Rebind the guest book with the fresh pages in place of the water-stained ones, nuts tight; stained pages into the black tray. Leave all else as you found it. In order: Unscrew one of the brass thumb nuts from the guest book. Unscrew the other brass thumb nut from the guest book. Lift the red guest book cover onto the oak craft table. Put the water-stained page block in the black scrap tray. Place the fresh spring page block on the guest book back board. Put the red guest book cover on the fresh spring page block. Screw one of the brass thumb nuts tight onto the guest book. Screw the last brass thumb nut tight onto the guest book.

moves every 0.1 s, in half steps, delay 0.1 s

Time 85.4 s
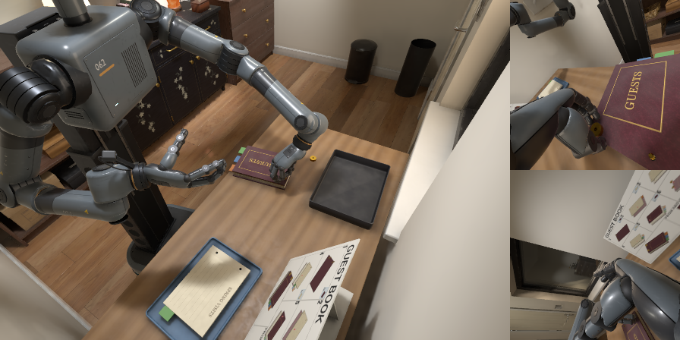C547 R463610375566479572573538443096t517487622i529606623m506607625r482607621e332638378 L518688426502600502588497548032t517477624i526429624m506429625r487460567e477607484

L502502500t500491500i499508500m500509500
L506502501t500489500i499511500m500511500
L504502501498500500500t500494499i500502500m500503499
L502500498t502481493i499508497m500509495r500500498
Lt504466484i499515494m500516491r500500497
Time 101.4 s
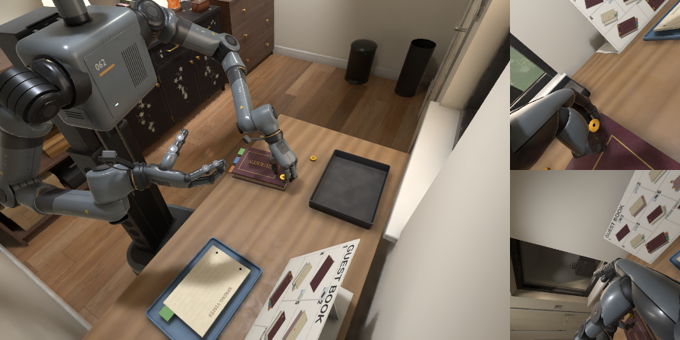C547 R463610375566479572573538443096t517487622i529606623m506607625r482607621e332638377 L517689425498600503440496580033t517478623i526428624m506428625r487460567e467616521

L504498501498568500500
L506498503498566500500
L506498503500566500500
L504496499500566500500e509506463
L503496496500570500500m500502500e498536459
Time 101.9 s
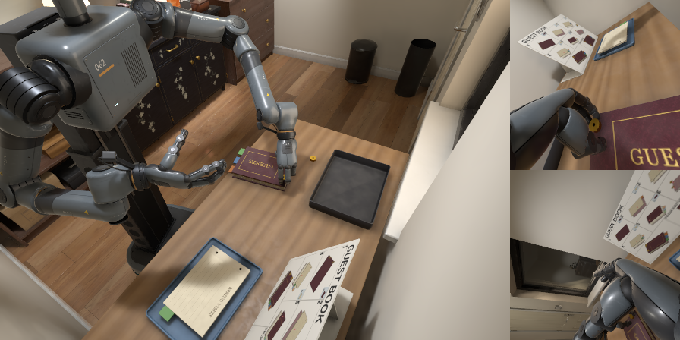C547 R463610375567479572573538443096t517487622i529606623m506607625r482607621e332638377 L518689425501600504500496600033t517478623i526428624m506428624r487460567e478599515

L500498500500586500500
L502500500500602498500
L502502498498610498500m500501500
L502502498500604500500
L500500498502566500500
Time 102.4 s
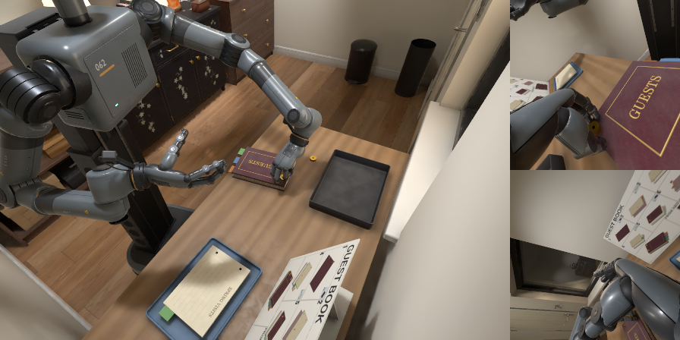C547 R463610375567479572573538443096t517487622i529606623m506607625r482607621e332638377 L518689425502600501576498565032t517478623i526428624m506430624r487460567e478606495

Lm500499500
hold
hold
L502500502
hold
